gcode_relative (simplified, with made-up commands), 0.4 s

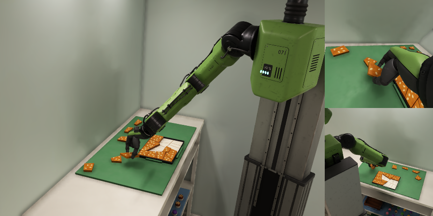R 263 -516 916, 21 -6 -98, -24 -97 0, 22, tips 15 21 124, 16 72 126, 6 43 68, -10 41 60. Base. Camera 1067 423 1618, -68 -64 -36, -71 70 7

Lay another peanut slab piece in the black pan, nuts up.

G91 G1 X-6.7 Y-5.9 Z0.5 A0.7 B-0.6 C16.5 S6.6
